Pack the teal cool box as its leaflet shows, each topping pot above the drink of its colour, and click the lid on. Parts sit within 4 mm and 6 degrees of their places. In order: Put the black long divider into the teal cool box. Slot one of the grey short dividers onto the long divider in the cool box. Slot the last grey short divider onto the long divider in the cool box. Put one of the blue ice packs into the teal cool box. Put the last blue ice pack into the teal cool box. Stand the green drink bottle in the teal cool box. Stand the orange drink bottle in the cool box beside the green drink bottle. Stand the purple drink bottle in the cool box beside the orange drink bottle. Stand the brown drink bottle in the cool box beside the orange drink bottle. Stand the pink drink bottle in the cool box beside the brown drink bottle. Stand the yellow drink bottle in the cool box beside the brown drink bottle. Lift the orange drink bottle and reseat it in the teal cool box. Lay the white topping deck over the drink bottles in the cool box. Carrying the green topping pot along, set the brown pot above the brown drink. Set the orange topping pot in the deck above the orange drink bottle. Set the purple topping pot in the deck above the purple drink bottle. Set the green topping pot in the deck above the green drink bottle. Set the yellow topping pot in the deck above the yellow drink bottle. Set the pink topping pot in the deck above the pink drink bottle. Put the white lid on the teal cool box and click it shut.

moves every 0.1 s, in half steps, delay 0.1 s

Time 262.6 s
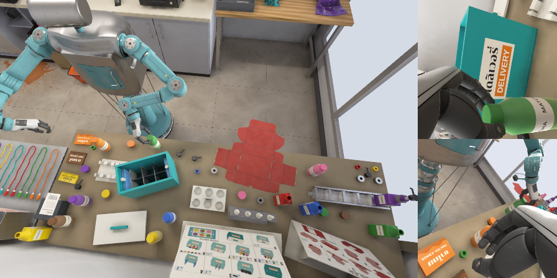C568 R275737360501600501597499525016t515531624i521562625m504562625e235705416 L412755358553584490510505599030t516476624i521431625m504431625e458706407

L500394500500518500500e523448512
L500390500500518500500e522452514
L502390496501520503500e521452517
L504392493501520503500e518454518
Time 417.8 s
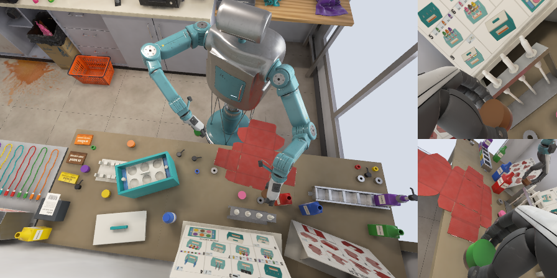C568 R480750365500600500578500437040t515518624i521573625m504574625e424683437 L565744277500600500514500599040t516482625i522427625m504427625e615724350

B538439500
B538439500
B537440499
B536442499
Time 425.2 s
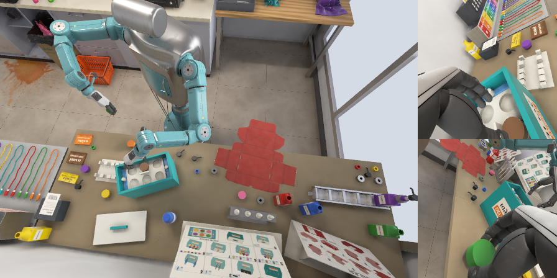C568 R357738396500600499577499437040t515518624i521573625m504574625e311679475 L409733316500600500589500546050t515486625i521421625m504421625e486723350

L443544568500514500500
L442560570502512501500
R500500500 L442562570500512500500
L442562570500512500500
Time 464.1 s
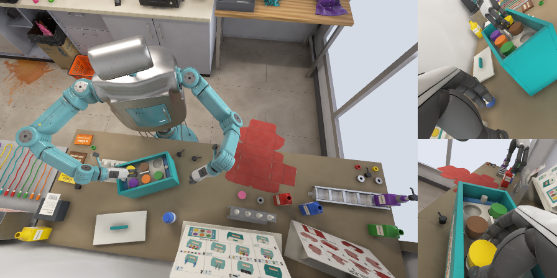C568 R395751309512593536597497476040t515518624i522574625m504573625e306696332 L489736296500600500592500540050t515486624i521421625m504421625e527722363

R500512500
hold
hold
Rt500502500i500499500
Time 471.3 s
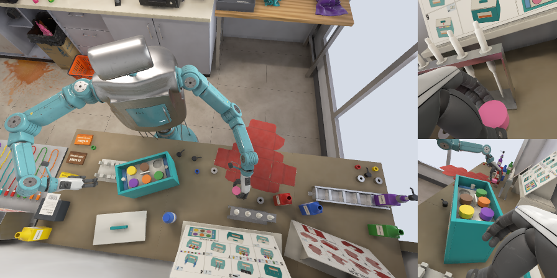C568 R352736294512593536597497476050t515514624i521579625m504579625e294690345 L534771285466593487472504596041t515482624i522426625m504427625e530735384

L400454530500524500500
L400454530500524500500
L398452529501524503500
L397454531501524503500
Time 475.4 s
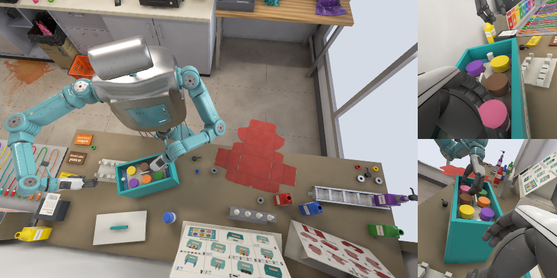C568 R352736294512593536597497476050t515514624i521579625m504579625e294690345 L428754318471593523569503572044t515484624i521425625m504426625e507743366

Lt500502500i500497500m500496500
Lm500496500
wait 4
R505510485497506501500t500506500i500495500m500495500 L500482500
R511520470495516502500t500511500i500489500m500490500 L501460498
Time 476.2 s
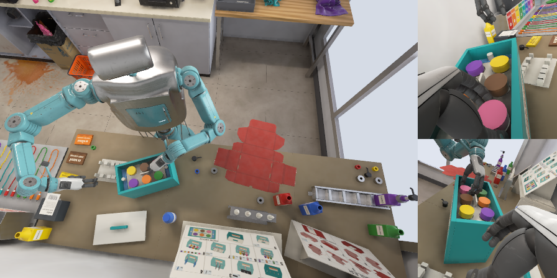C568 R352736294512593536597497476050t515514624i521579625m504579625e294690345 L428754318471593523569503572049t515486624i521421625m504422625e507743366

R518530455494526504500t500508499i500496500m500498500 L503436499m500498500
R521536446491530504500t500501500m500500501e509500487 L510426498m500499500
R523538440489534504500t500502500i500497500m500496500e512502486 L541440494
R524538438488536505500m500495500 L573466488e538478508
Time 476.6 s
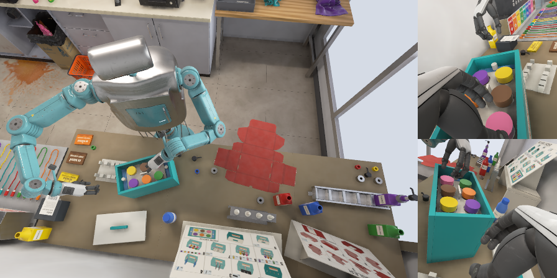C568 R355742286515594530592498461036t515522624i521573625m504574625e296691342 L429742317471593523569503572051t515486624i521421625m504420625e507739360

R525540441490536506500t500501500i500498500m500498500 L593484484
R523542440492534507500t501513497i500492498m500496499 L596494483
R525540437492534507500t500501500i500499500m500499500 L592494482
R524540438492536507500t500504499i500497499m500498499 L583496486
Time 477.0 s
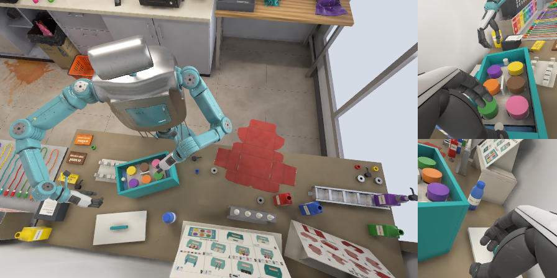C568 R360751272517597519579498439028t516526624i521568625m504569625e300694338 L446737314471593523569504572051t515486624i521421625m504420625e517735364

R524540438491536509500t499496501i500503501m500501500 L566496489
R526540439491536509500e536500464 L547498492
R527540437493536510500m500501501e542498461 L524500497
R525540437493536510500e551500456
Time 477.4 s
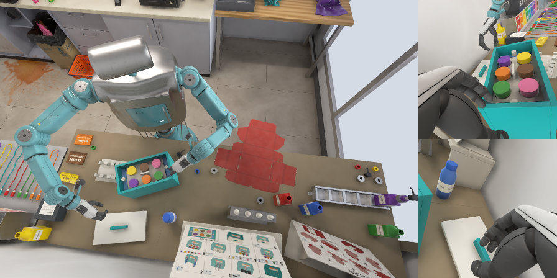C568 R365759259515598510562499421026t515527624i521568625m504568625e306695332 L460736312471593523569504572051t515486624i521421625m504420625e524732368

R525542437495534511500 L500500500
R524540438495534511500
R523546445495536511500
R520552452495536511500
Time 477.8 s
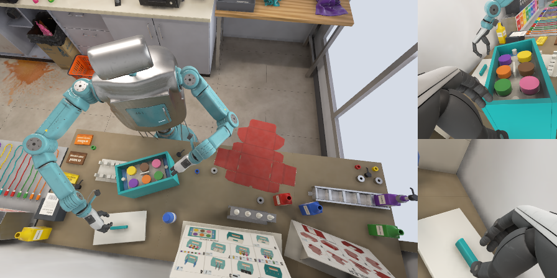C568 R370768246510599504541500409028t515526624i521568625m504569625e318696323 L461736312471593523569503572051t515486624i521421625m504420625e524731368

R515558465496536512500
R509560478499534511500
R505552487498526508500
R503540495499518506500
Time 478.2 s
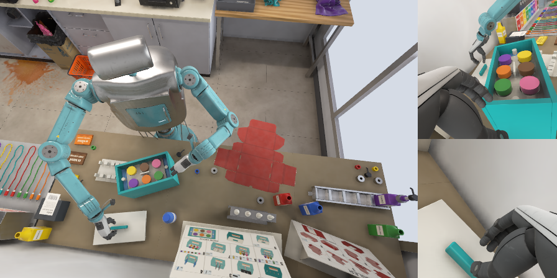C568 R374779238503600501517500401028t515526624i521568625m504569625e331702318 L461736312471593523569503572051t515486624i521421625m504420625e524731368

R500522500500510504500
R500506500499504502500
hold
hold
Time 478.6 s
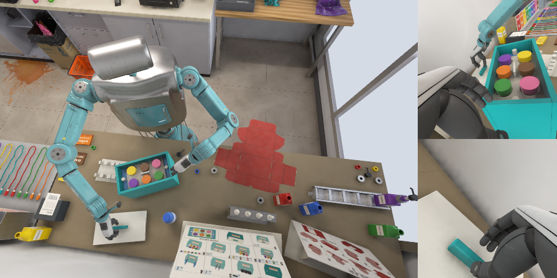C568 R374784237500600500508500400028t515526624i521568625m504569625e335705317 L461736312471593523569503572051t515486624i521421625m504420625e524731368

R500520500
R501538503
R501544503
R500536500e521516499
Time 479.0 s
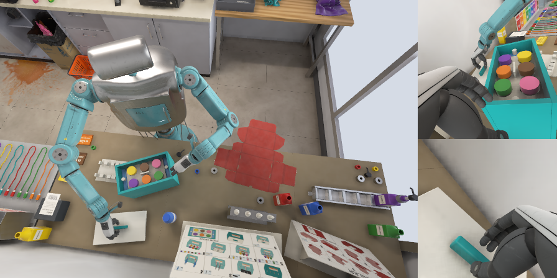C568 R374787238500600500508500400028t515526624i521568625m504569625e336708317 L461736312471593523569503572051t515486624i521421625m504420625e524731368

R500522500
hold
hold
hold
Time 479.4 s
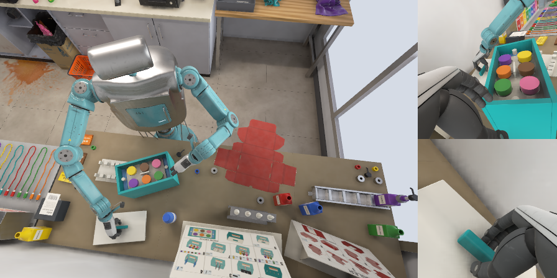C568 R374793238500600500508500400028t515526624i521568625m504569625e339710317 L461736312471593523569503572051t515486624i521421625m504420625e524731368

Rt500504500i500495500m500495500
hold
Ri500495500m500495500
Rt500503501i500495500m500495500
Rt500503501i500495500m500495500
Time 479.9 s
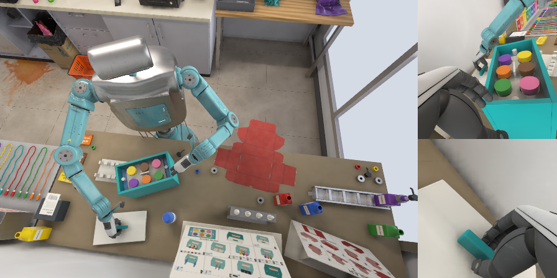C568 R374793238500600500508500400020t515529624i521564625m504564625e339710317 L461736312471593523569503572051t515486624i521421625m504420625e524731368

Rt500504500i500494500m500494500
R500502500t500506500i500499500m500500499
Rt500502499i500498499m500499499
Rt500508498i500495498m500497499
Rt501512496i500490497m500494498
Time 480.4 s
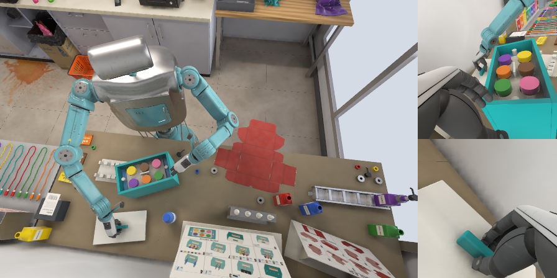C568 R374793238500600500508500400014t515532625i521560626m504561626e339710317 L461736312471593523569503572051t515486624i521421625m504420625e524731368

Rt501515495i500489496m500494498
hold
R500488500t501515495 L511500501
R500466500i499490497 L528500503
R501436498m500494498 L547500508
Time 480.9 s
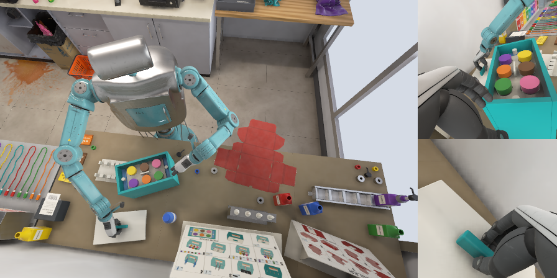C568 R374793238500600500508500400011t515533624i522559625m504559625e339709317 L462736312471593523569503572051t515486624i521421625m504420625e525731369

R501410498 L567500514
R500396500 L578500515
R500388500e467436499 L580500511
R501388503e470436501 L569500510
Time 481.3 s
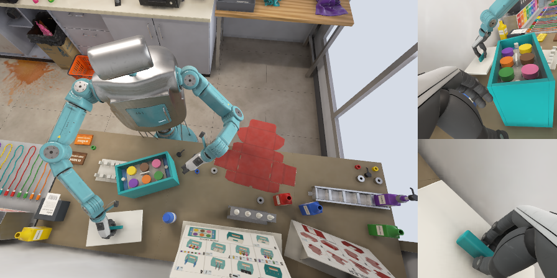C568 R374774238500600500508500400011t515533624i522559626m504559626e332701317 L476736314471593523569504572051t515486624i521421625m504420625e531729375

R503388504e476440503 L549500509
R505390512e477446506 L529500505
R510390521e478444509 L513500502
R516404539500498500500
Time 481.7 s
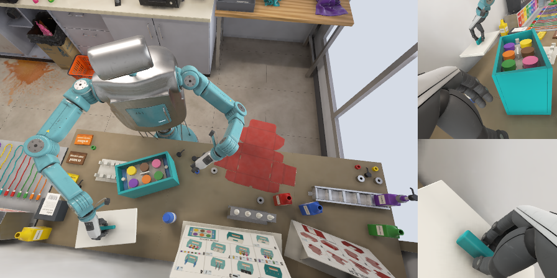C568 R374750239500600500508500400011t515533624i522559626m504559626e326688318 L486736315471593523569504572051t515486624i521421625m504420625e535727380

R529422562500494500500
R537446582500492500500
R543464593500492500500
R544474599500492500500
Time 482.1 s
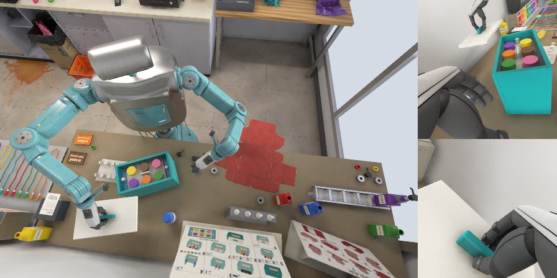C568 R381736253500600499512499401011t515533624i522559626m504559626e320680321 L486736316471593523569503572051t515486624i521421625m504420625e535727380

R545478601500492500500e488480510
R545478601500492500500e492480507
R545478601500492500500e498482504
R545478601501492498500e507484499
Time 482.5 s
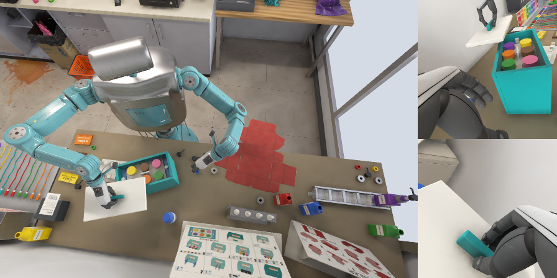C568 R389732271500600498517498401011t515533624i522559626m504559626e316676324 L486737316471593523569503572051t515486624i521421625m504420625e535727380

R545478601501492498500e513478496
R545480601500492500500
R546478599500490500500
R544492594502492501500
